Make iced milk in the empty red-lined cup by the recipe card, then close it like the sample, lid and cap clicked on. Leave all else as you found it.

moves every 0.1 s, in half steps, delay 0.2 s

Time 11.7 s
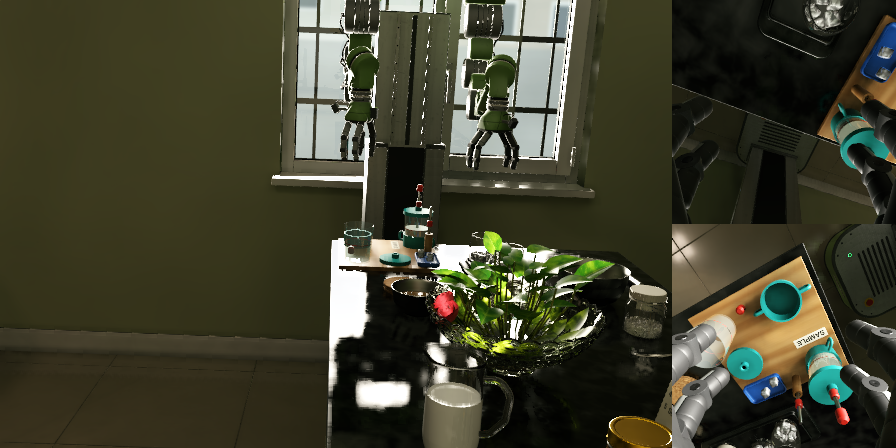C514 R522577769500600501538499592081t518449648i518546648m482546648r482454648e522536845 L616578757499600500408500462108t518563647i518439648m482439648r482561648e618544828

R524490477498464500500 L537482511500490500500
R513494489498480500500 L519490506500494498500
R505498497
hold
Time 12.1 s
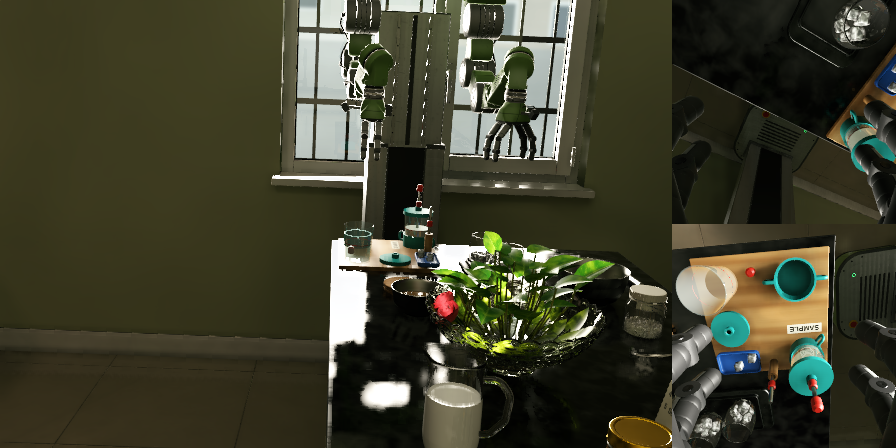C514 R530575762500600500503500600101t518442647i518558647m482558647r482442647e524532836 L628573759500600500412500453113t518564647i518436647m482436647r482565647e623538831

hold
hold
L500498502
hold
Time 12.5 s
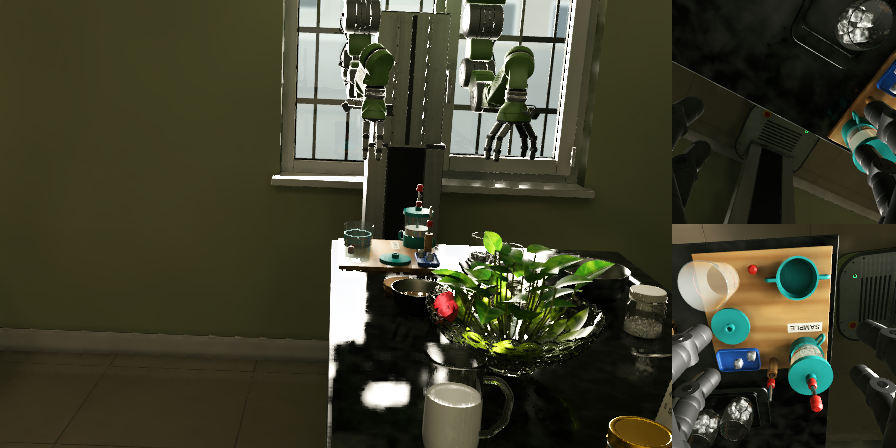C514 R530575761500600500503500600101t518442647i518559647m482559647r482441647e524532836 L627572759500600500412500453113t518564647i518435647m482435647r482565647e623538831

R499498504
hold
R499498504
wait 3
B500497501
B501491503
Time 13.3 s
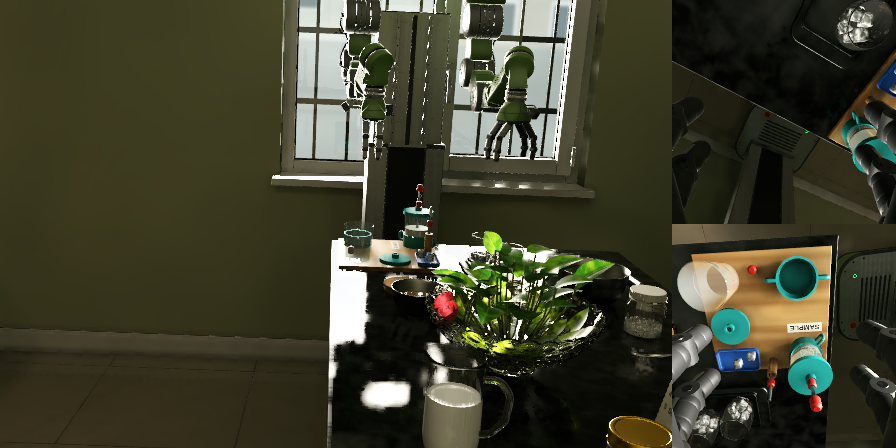C514 R530575762500600500503500600101t518442647i518559647m482559647r482441647e524532836 L627572759500600500412500453113t518564647i518435647m482435647r482565647e623538831

B502485505
B504479507
B504474508
B505469510
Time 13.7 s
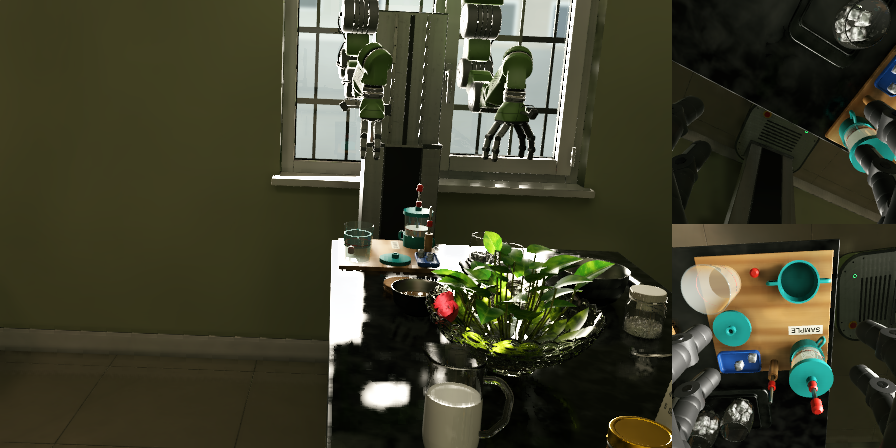C514 R526574760499600500502500600101t518442647i518559647m482559647r482441647e519532835 L624572759500600500413500452113t518564647i518435647m482435647r482565647e617538831

B506464512
B507459514
B507455515
B508450516
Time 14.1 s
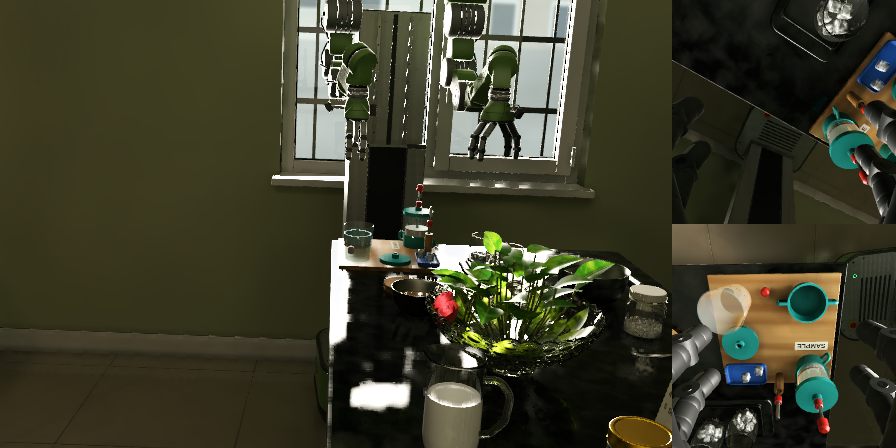C514 R515575755500600500498500600101t518442647i518559647m482559647r482441647e505532829 L613572758500600500414500448113t518564647i518435647m482435647r482565647e604538829

B508447518
B509444519
B510441520
B510438520
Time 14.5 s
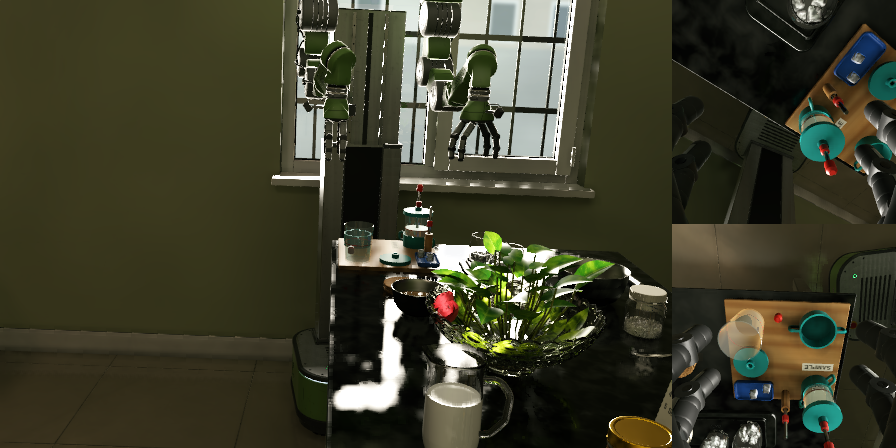C514 R501575748500600500494500600101t518442647i518559647m482559647r482441647e491532823 L599572755500600500417500444113t518564647i518435647m482435647r482565647e590538827

B510436521
B511436521
B511435522
B511434522
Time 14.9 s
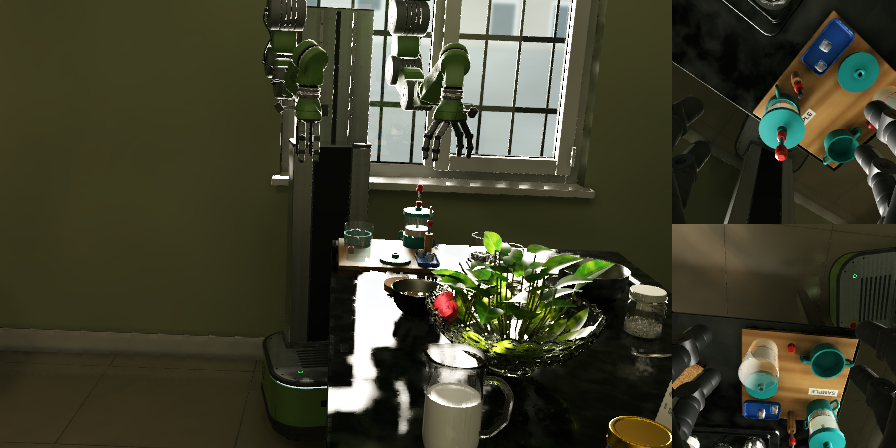C514 R480575736500600500487500599101t518442647i518559647m482559647r482441647e462532809 L577572750500600500421500439113t518564647i518435647m482435647r482565647e560538820

B510434522
B510436521
B511437521
B511438520
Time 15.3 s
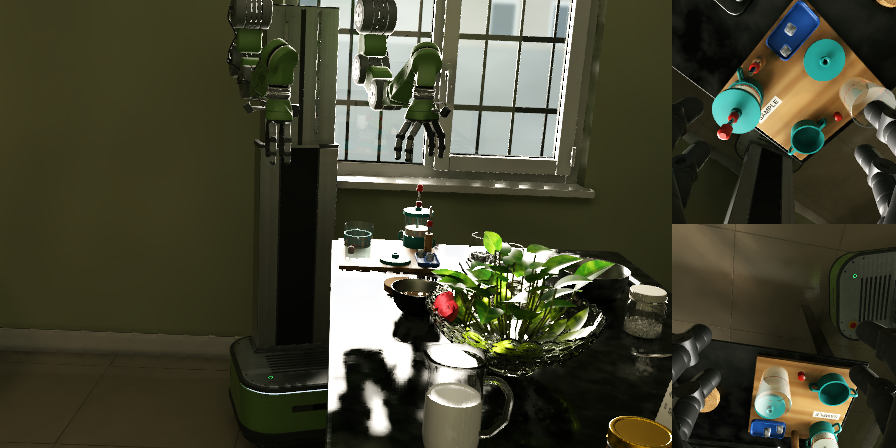C514 R464575725500600500481500598101t518442647i518559647m482559647r482441647e444532798 L560572745500600500425500434113t518564647i518435647m482435647r482565647e542538815

B510440520
B509443519
B509446518
B508450517
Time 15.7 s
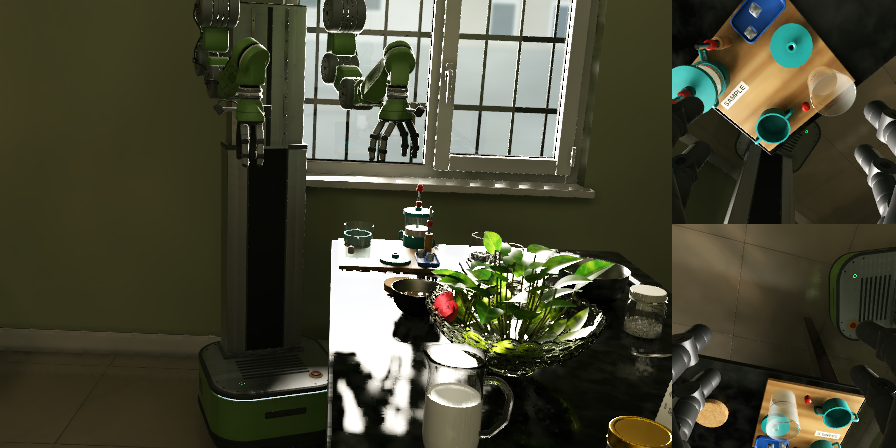C514 R445575711500600500474500597101t518442647i518559647m482559647r482441647e418532781 L540572737500600500429500429113t518564647i518435647m482435647r482565647e514538805

B507454515
B506458514
B506463512
B505468511
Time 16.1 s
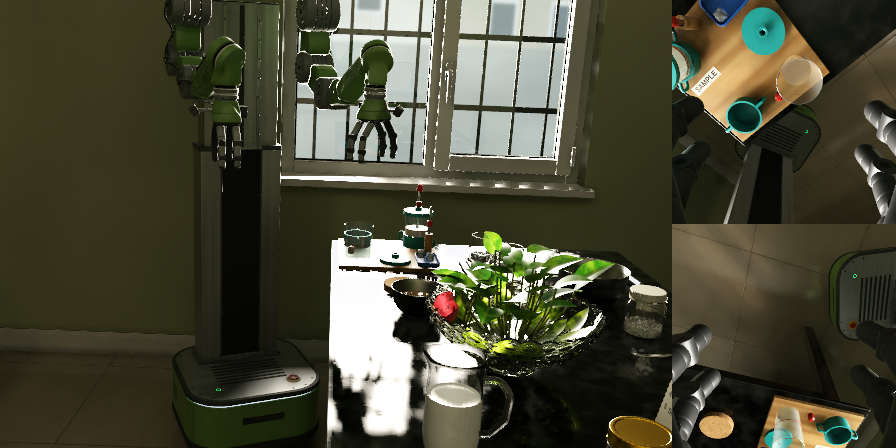C514 R434575701500600500470500595101t518442647i518559647m482559647r482441647e406532772 L527572732500600500433500426113t518564647i518435647m482435647r482565647e501538799

B504474509
B503479507
B502484505
B501490503
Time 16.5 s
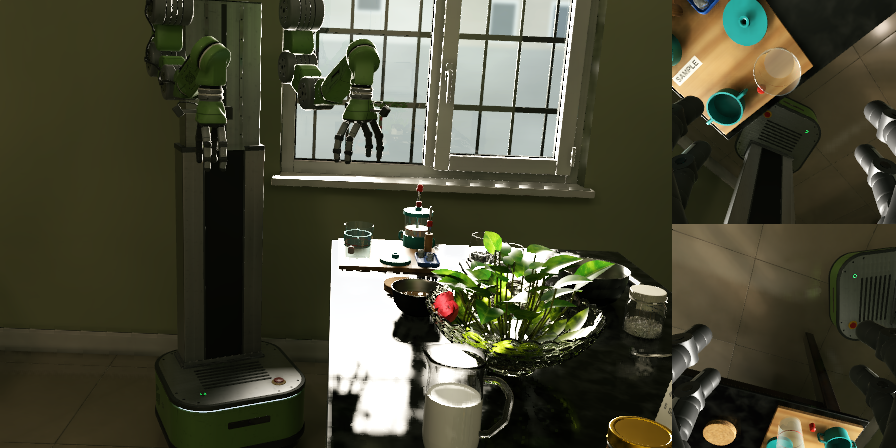C514 R427575694500600500467500594101t518442647i518559647m482559647r482441647e396532763 L519572728500600500435501424113t518564647i518435647m482435647r482565647e490538794

B501496501
B502499500
B505499500
B509498501
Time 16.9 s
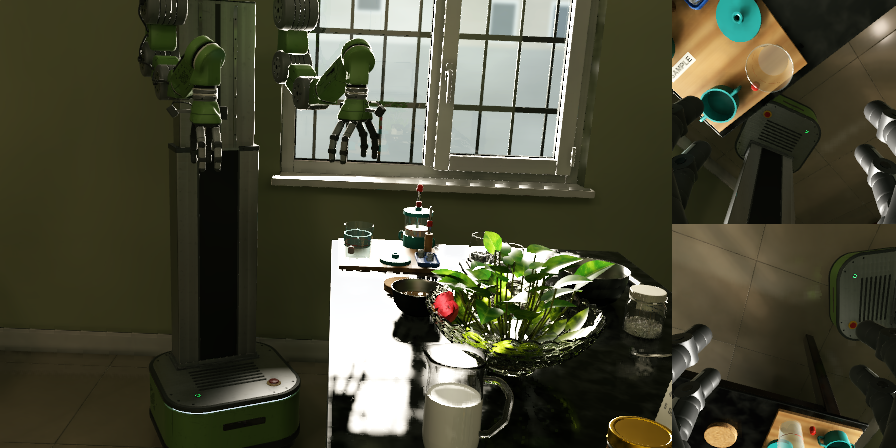C514 R425575693500600500466500594101t518442647i518559647m482559647r482441647e392532760 L517572727500600500435500424113t518564647i518435647m482435647r482565647e486538792

B513496501
B516495500
B520494500
B524494500
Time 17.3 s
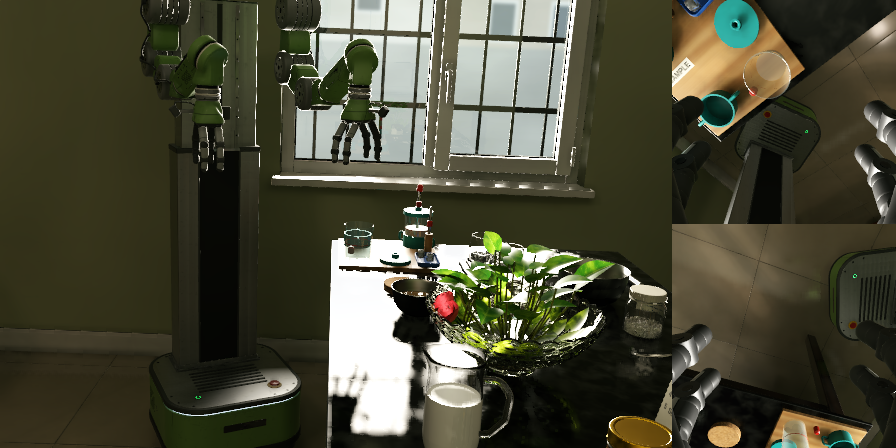C514 R427574689500600499466500594101t518442647i518559647m482559647r482441647e393532756 L518572723500600500436500423113t518564647i518435647m482435647r482565647e487538788

B527493500
B530492500
B533491501
B537490501
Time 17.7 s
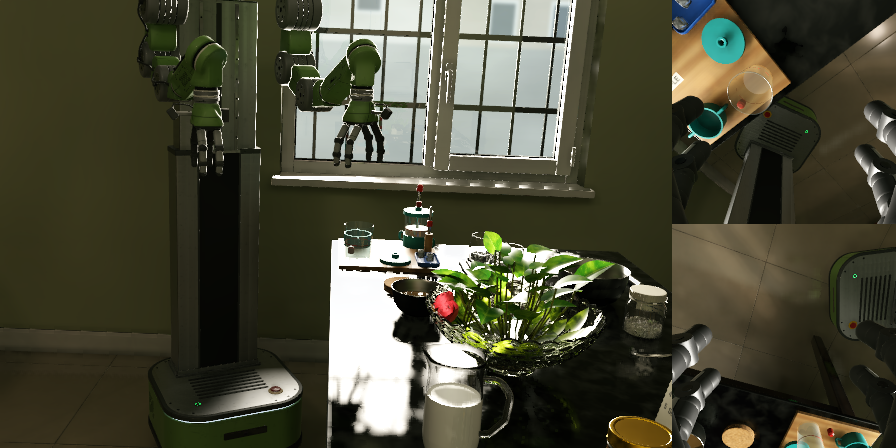C514 R429575676500600500466500594101t518442647i518559647m482559647r482441647e396532743 L520572710500600500436500424113t518564647i518435647m482435647r482565647e489538774

B539489500
B542488500
B544488500
B547487500
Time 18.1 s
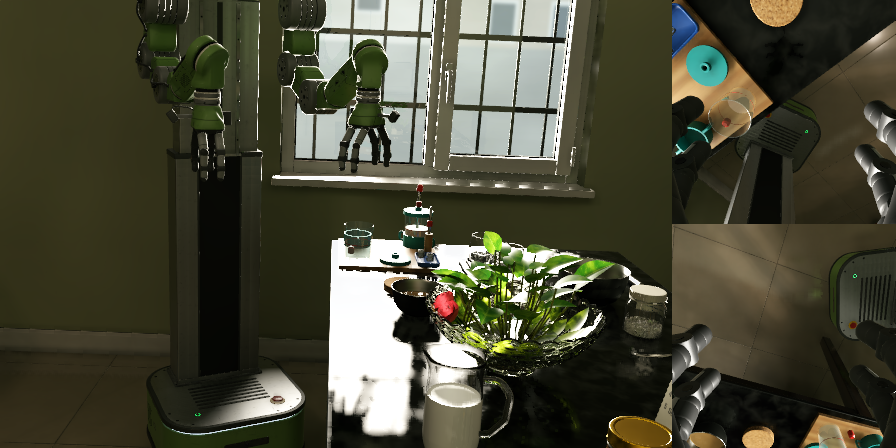C514 R431575661500600500466500594101t518442647i518559647m482559647r482441647e398532730 L523572695500600500436500423113t518564647i518435647m482435647r482565647e492538762

B550486500
B552486501
B553486501
B554485501
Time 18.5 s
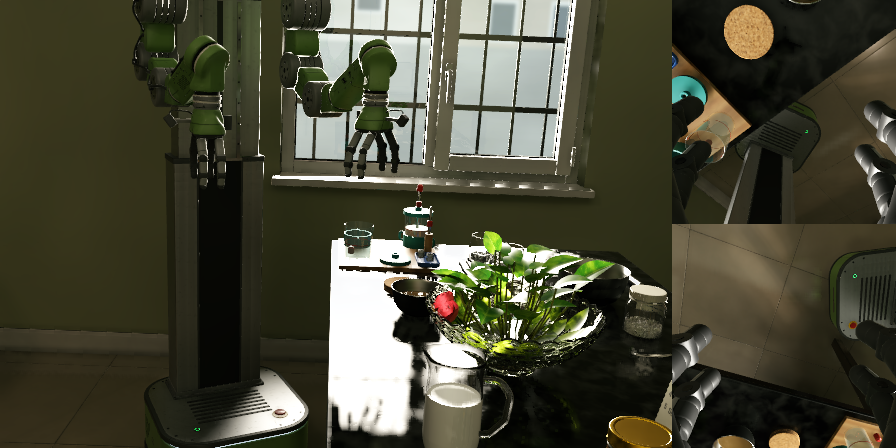C514 R435574639500600500466500594101t518442647i518559647m482559647r482441647e401532709 L527572673500600500436500423113t518564647i518435647m482435647r482565647e495538741

B555485500
B557484500
B558484501
B558484501
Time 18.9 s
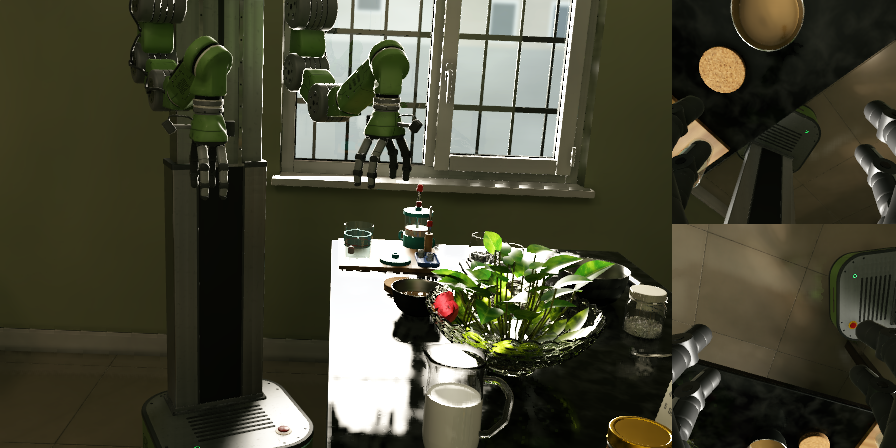C514 R440575611500600500466500594101t518442647i518559647m482559647r482441647e407532678 L532572646500600500436500423113t518564647i518435647m482435647r482565647e501538710

B558484500
B559484500
B559484501
B558484501
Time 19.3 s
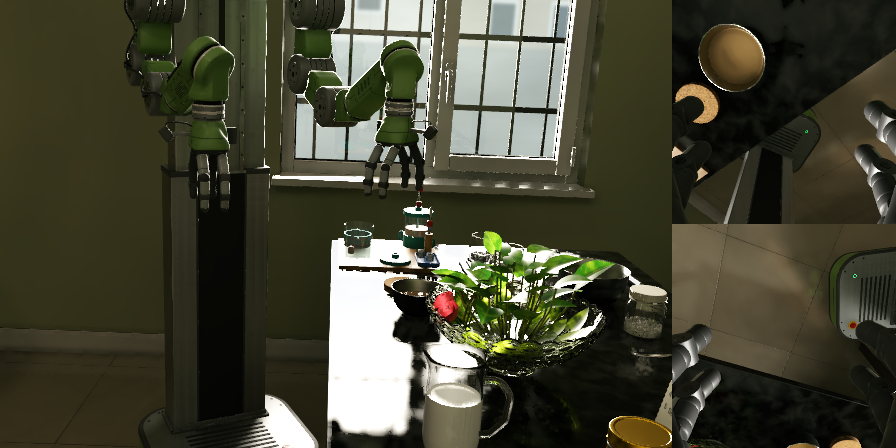C514 R445575585500600500466500594101t518442647i518559647m482559647r482441647e412532652 L537572619500600500436500423113t518564647i518435647m482435647r482565647e505538684

B557484501
B557485500
B556485500
B554485501
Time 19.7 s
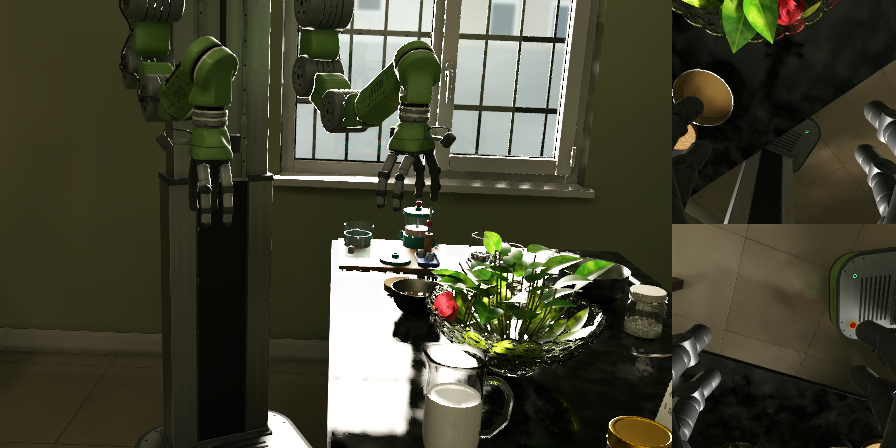C514 R450575559500600500465500594101t518442647i518559647m482559647r482441647e416532626 L541572593500600500436500423113t518564647i518435647m482435647r482565647e510538658

B552486501
B551486500
B549486500
B546487501
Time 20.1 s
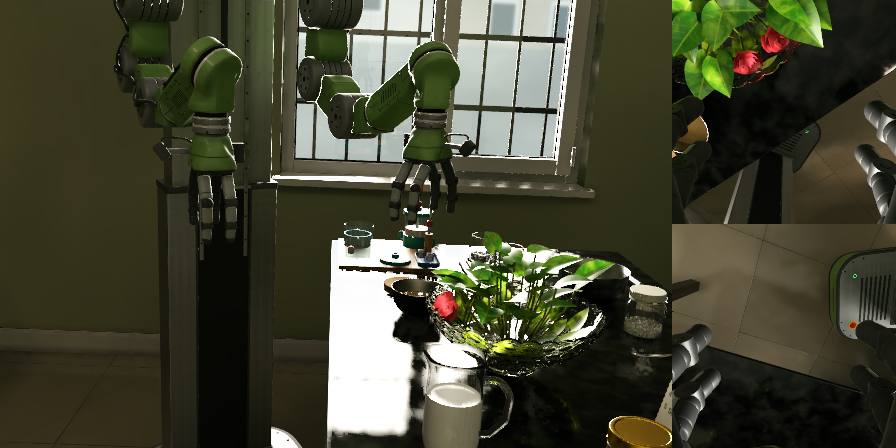C514 R454575537500600500465500594101t518442647i518559647m482559647r482441647e420532608 L545572572500600500436500423113t518564647i518435647m482435647r482565647e513538640

B544488501
B541489500
B538490500
B535490500
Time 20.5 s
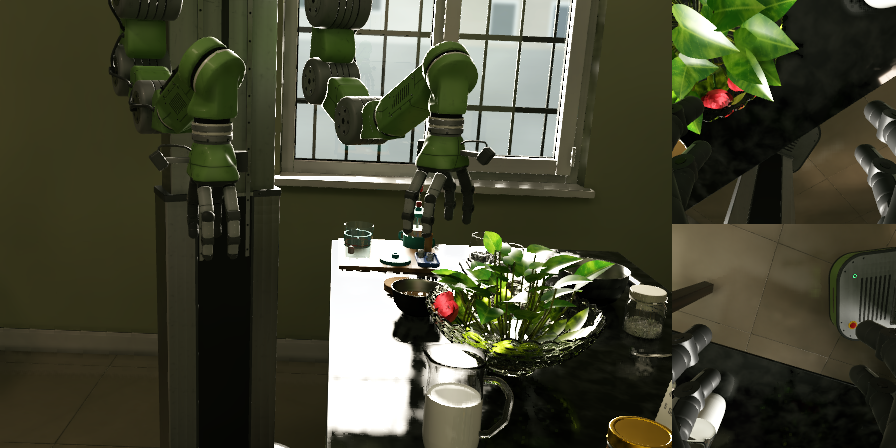C514 R458575515500600500465500594101t518442647i518559647m482559647r482441647e424532582 L549572550500600500436500423113t518564647i518435647m482435647r482565647e518538615

B533491501
B530492501
B526493500
B522494500
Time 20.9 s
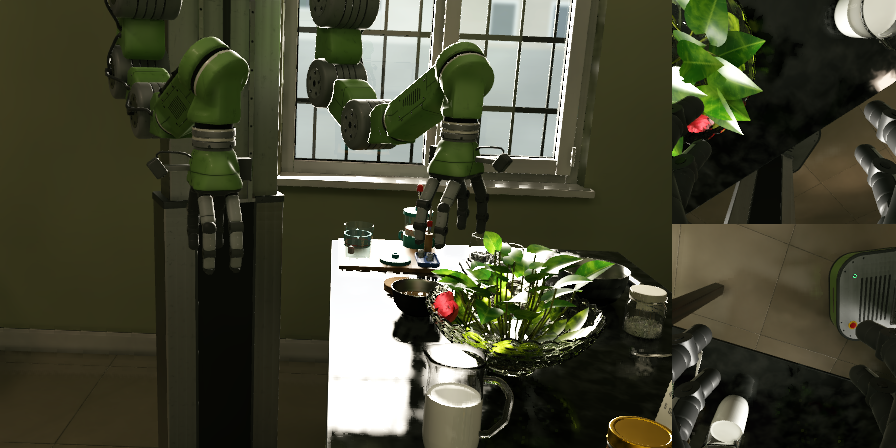C514 R461575500500600500465500594101t518442647i518559647m482559647r482441647e427532567 L552572535500600500437500423113t518564647i518435647m482435647r482565647e521538600

B519495500
B516495500
B512496500
B508498500
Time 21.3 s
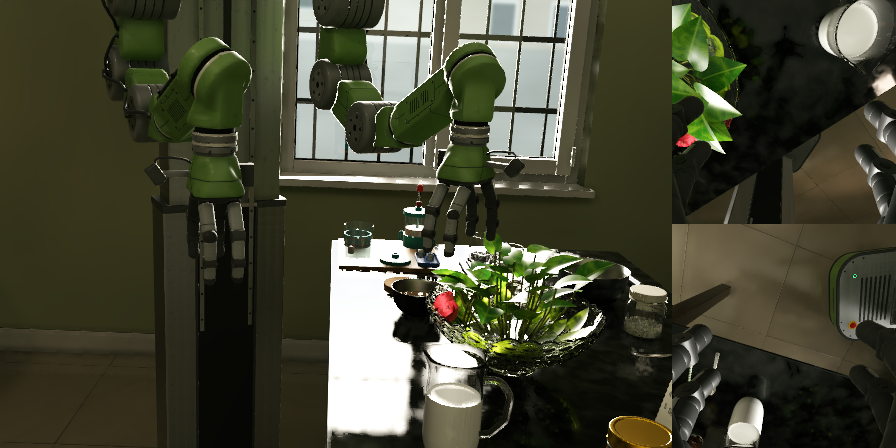C514 R463575492500600500465500594101t518442647i518559647m482559647r482441647e429532560 L554572527500600500437500423113t518564647i518435647m482435647r482565647e522538593

hold
hold
hold
hold
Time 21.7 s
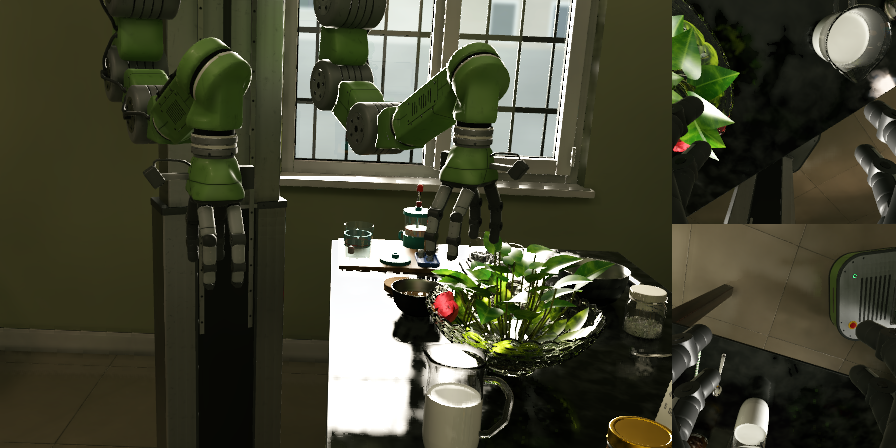C514 R463575489500600500465500594101t518442647i518559647m482559647r482441647e429532556 L554572524500600500437500423113t518564647i518435647m482435647r482565647e522538589

hold
hold
L499502487
L498508475500502500500e505496479
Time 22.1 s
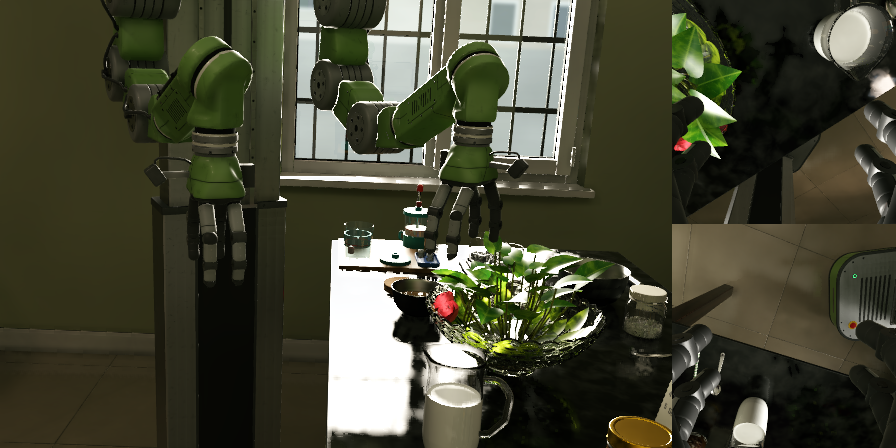C514 R463575489500600500465500594101t518442647i518559647m482559647r482441647e429532556 L554572525500600500437500423113t518564647i518435647m482435647r482565647e523538589

L498518454e508494467
L498530436500504500500
Re500498498 L496536421498504500500e512496439
L497538415498504500500
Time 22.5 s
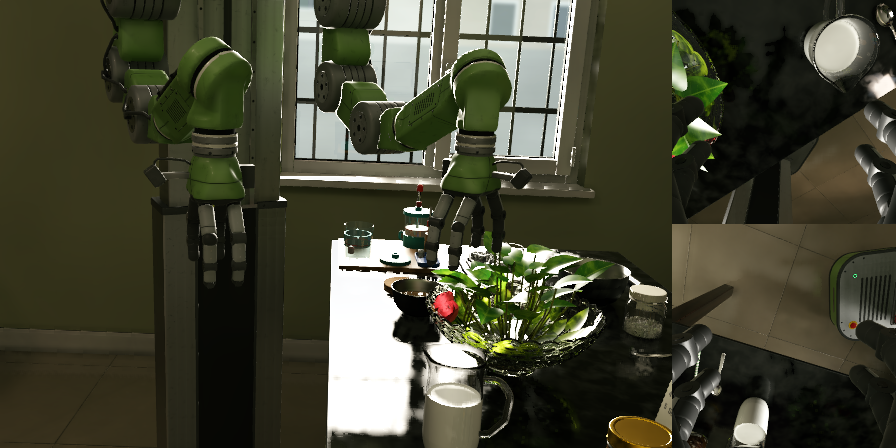C514 R463575489500600500465500594101t518442647i518559647m482559647r482441647e429532556 L554577514500600501435501424113t518564647i518435647m482435647r482565647e525537581

L496538419498504500500
L497532425496504499500
L496524446
L497514469496502499500
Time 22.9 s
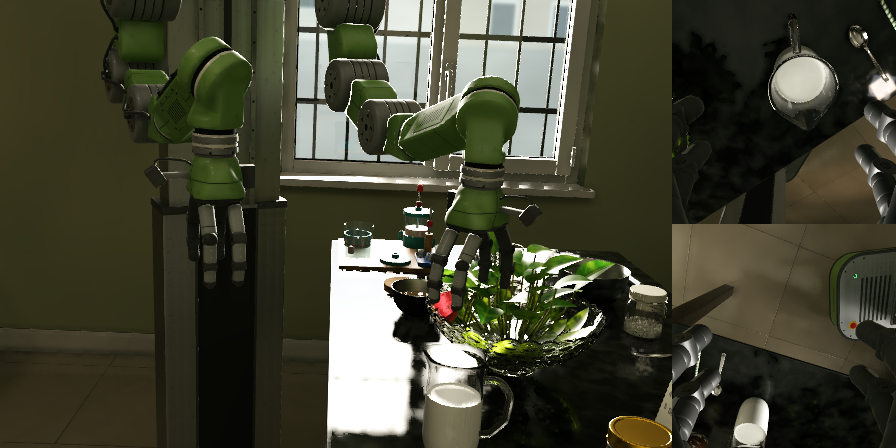C514 R463575489500600500465500594101t518442647i518559647m482559647r482441647e429532556 L554584498500600502433501426113t518564647i518435647m482435647r482565647e527535570

L499506487
hold
hold
hold
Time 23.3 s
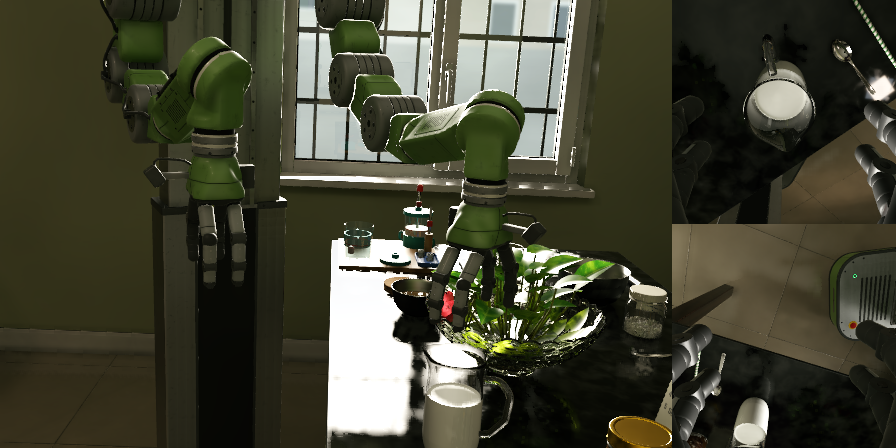C514 R463575489500600500465500594101t518442647i518559647m482559647r482441647e429532556 L553587491500600500432500427113t518564647i518435647m482435647r482565647e527532564

hold
hold
L499500504
L499502506
hold
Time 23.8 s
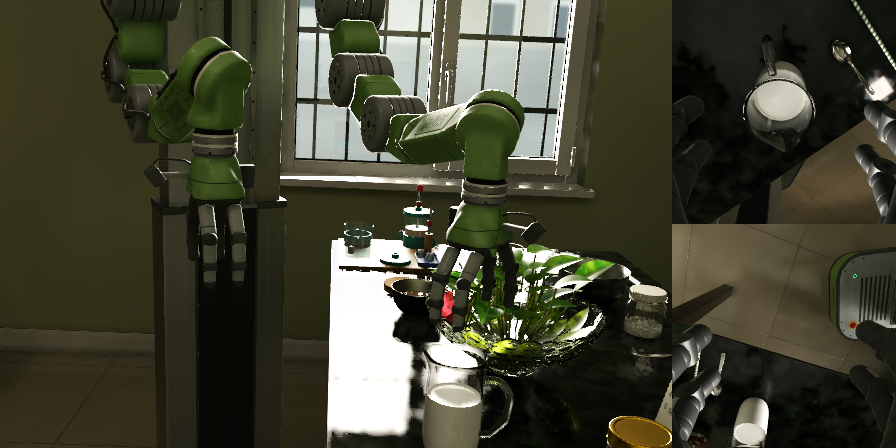C514 R463575489500600500465500594101t518442647i518559647m482559647r482441647e429532556 L554587491500600500432500427113t518564647i518435647m482435647r482565647e527533564

hold
hold
L497506505500496500500
L494514509500490500500
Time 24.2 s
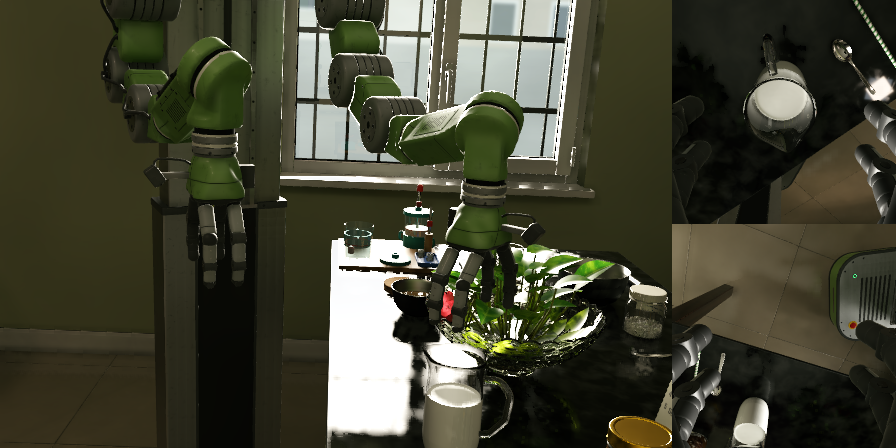C514 R463575489500600500465500594101t518442647i518559647m482559647r482441647e429532556 L553588492500600500432500427113t518564647i518435647m482435647r482565647e527533565

L490528516500482500500
L489540520500476500500
L490552518500478500500
L491558514500484500500
